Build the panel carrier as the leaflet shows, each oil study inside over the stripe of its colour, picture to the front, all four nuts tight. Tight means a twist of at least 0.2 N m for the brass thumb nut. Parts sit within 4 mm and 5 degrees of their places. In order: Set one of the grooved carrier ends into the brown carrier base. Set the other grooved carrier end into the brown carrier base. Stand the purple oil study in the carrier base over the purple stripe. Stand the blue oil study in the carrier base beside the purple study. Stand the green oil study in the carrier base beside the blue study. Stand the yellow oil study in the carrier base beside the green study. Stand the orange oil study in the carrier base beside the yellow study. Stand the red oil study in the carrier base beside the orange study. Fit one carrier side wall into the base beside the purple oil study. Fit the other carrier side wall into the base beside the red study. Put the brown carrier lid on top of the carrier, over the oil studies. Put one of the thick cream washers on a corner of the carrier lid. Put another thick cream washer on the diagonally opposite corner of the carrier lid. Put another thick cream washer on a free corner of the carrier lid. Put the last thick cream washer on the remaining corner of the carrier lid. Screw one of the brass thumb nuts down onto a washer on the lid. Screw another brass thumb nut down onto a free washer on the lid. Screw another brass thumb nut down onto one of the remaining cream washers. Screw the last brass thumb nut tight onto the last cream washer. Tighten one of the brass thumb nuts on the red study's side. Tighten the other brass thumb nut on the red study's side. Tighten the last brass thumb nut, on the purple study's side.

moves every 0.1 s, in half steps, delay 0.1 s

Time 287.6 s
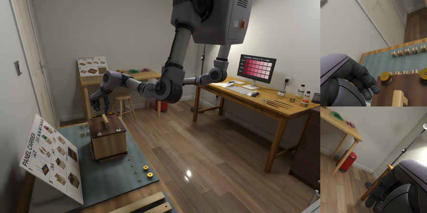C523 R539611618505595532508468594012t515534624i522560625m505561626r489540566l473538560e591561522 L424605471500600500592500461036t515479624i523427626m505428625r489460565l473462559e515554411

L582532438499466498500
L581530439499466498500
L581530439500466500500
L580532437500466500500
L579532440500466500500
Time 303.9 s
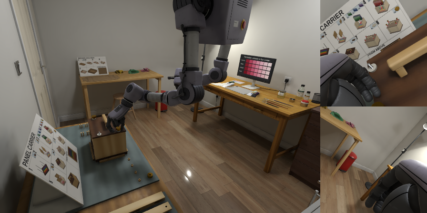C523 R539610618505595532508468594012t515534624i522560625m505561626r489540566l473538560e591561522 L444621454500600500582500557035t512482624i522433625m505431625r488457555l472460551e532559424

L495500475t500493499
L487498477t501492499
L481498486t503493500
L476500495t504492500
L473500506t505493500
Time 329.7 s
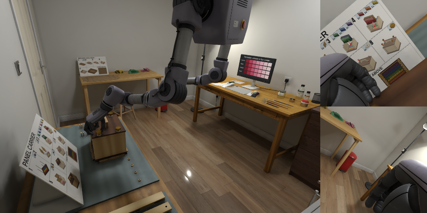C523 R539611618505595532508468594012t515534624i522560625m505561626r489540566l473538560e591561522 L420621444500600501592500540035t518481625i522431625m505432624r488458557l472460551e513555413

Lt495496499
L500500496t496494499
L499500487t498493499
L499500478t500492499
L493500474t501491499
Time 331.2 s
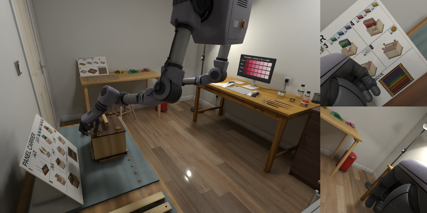C523 R539611618505595532508468594012t515534624i522560625m505561626r489540566l473538560e591561522 L414621444500600500592500539022t518469623i522431625m505432624r488458557l472460551e508555416

L526504502t498508501
L524502489t497506500
L523502483
L515502485t494504500
Lt494500500
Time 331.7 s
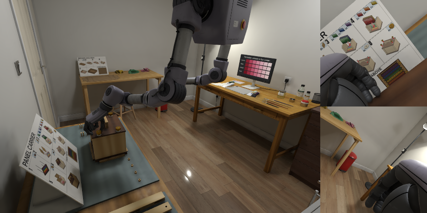C523 R539610619505595532508468594012t515534624i522560625m505561626r489540566l473538560e591561522 L419621445500600501592500540032t520479624i522431625m505432624r488458557l472460551e512555414

Lt494498500
Lt496496500
Lt497494499
Lt498493499
Lt499492499
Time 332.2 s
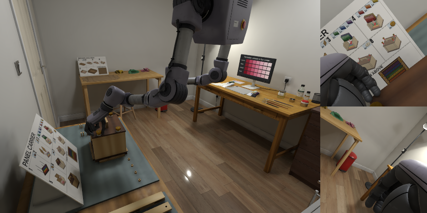C523 R539610618505595532508468594012t515534624i522560625m505561626r489540566l473538560e591561522 L420621444500600501592500540035t514481625i522431625m505432624r488458557l472460551e513555413

L499498489t499492499
L499498478t500491499
L493498472t500490498
L485498474t500489498
L476498486t502489498
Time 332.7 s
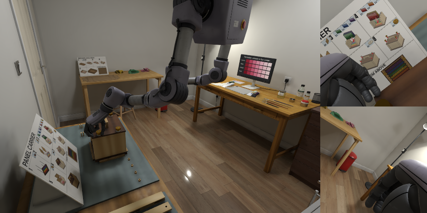C523 R539611618505595532508468594012t515534624i522560625m505561626r489540566l473538560e591561522 L421622441500600501592499540033t512479625i522431625m505432624r488458557l472460551e512554410

L473498497
L474498507t504495499
L478498514t503500500
L483500523t504502501
L491500528t504505502
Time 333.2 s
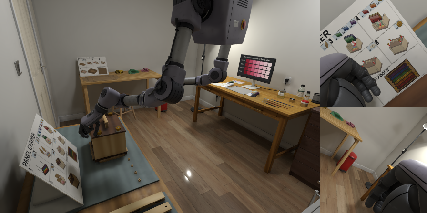C523 R539611618505595532508468594012t515534624i522560625m505561626r489540566l473538560e591561522 L414621440500600500592500539022t513468622i522431625m505432624r488458557l472460551e507554413

L504502528t503507502
L514502524t502508502
L520504516t501509502
L526504506t500510501
L527504494t498510501
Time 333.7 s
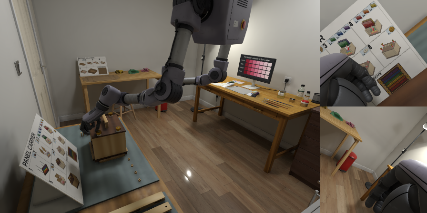C523 R538610618505595532508468594012t515534624i522560625m505561626r489540566l473538560e591561522 L416621446500600501592500540025t519471624i522431625m505432624r488458557l472460551e510556416

L525502484t496509501
L518502483t495506501
Lt493503500
L502500495t495498499
Lt497496499
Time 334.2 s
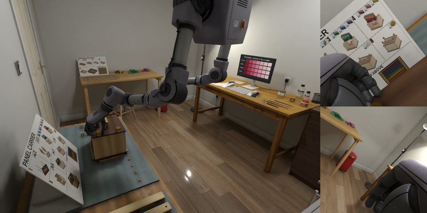C523 R539611618505595532508468594012t515534624i522560625m505561626r489540566l473538560e591561522 L420622444500600501592500540036t515483625i522431625m505432624r488458557l472460551e513555413

Lt498495499
L502498499t499494499
L505498502500504500500t499492499
L508498502500506500500t500492499
L511498503500506500500t500492499
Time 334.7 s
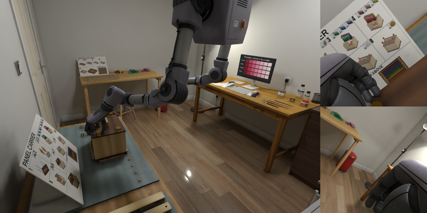C523 R539610618505595532508468594012t515534624i522560625m505561626r489540566l473538560e591561522 L421621444500600501592500539034t513480624i522431625m505432624r488458557l472460551e513555413

L509498504500506500500
L506498503t501495499
L501498502t501497500
Lt501500500
Lt501503501m500500501r500502510l501502508
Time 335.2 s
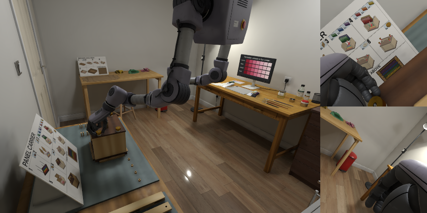C523 R539611618505595532508468594012t515534624i522560625m505561626r489540566l473538560e591561522 L423621445500600501594500535026t514473624i522431625m505432624r488458557l472460551e515555412

Li500504500m500503501
Lm500504501r500501508
Li500504500m500505500
Lt500501500i500504500m500506500
Li500504500m500506500
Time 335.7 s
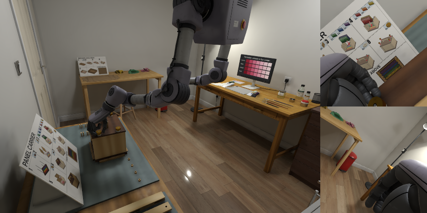C523 R539611618505595532508468594012t515534624i522560625m505561626r489540566l473538560e591561522 L423621445500600501594500535025t515475624i522435625m505436626r489460566l473462559e515555412

Li500504500m500500499
Lt500499500i500499500m500502499
Lt501490498i500503499m500506497r500500499l500500499
Lt502478494i499509497m500512495r500500497l500500498
Lt503468488i499516494m500518492l500500497
Lt504467487i499517494m500519491r500500497
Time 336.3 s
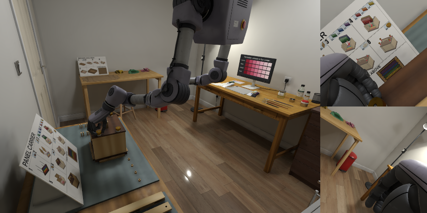C523 R539611618505595532508468594012t515534624i522560625m505561626r489540566l473538560e591561522 L422621445500600501594500535019t515472624i522437625m505438625r489460565l473462558e515555412

L502500499500502500500t502474490i499514495m500517492r500500497l500500498
L502500499500514500500t502478492i499512496m500515493l500500498
L502500499500530500500t502476491m500516493r500500497l500500498
L502500499500544500500t502473489i499515495m500517492r500500497l500500498
L502500499500552500500t502469487i499517494m500519491l500499498
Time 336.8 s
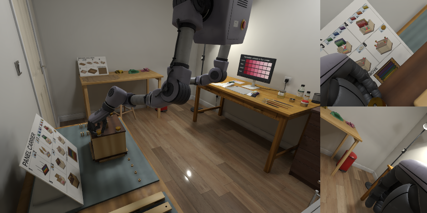C523 R539611618505595532508468594012t515534624i522560625m505561626r489540566l473538560e591561522 L423621445500600501597500524017t516471624i522438625m505438625r489460561l473462555e515553409

L502500499500558500500t502468486i499518493r500499497l500499498
L502500499500560500500l500499498
L502500499500560500500t501468486
L502500499500558500500r500499499l500499499
L502500499500558500500
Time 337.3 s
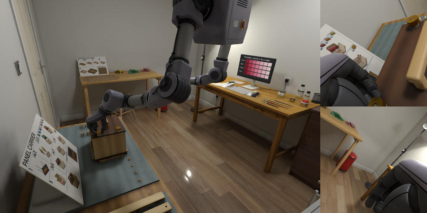C523 R539611618505595532508468594012t515534624i522560625m505561626r489540566l473538560e591561522 L423621445500600500596500472017t518470624i522438625m505439625r488459557l473461552e512546397

L501500497502558499500
L502500499502544499500t498469486r500499499l500499499
L502500499500530500500
L502500499500522500500
L500500500500496500500t495469487
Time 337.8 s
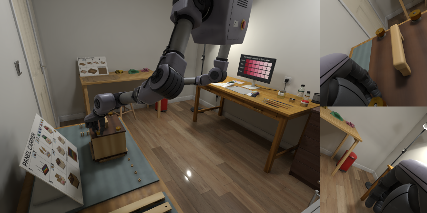C523 R539611618505595532508468594012t515534624i522560625m505561626r489540566l473538560e591561522 L423621445499600500574501433016t520470623i522437625m505440625r488457555l472460551e504539390

hold
L503500501
hold
Lt495468486
Lt495476491i499514495m500514494
Lt498491498i500505499m500505498
Lt501500500i500499500m500500499
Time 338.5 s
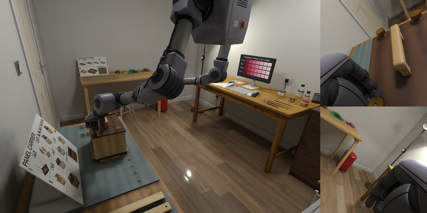C523 R539611618505595532508468594012t515534624i522560625m505561626r489540566l473538560e591561522 L423621445499600500577501436018t518471624i522437625m505439626r488457555l472460550e506540391

Lt501500500m500499500
Lt500500499
Lt499501500i500500499m500500499
Lt499503500i500498500m500498500
Lt498507500i501493500m500492499r500501503l500501502
Lt497505500i501493500m500491499r500501505l501502505
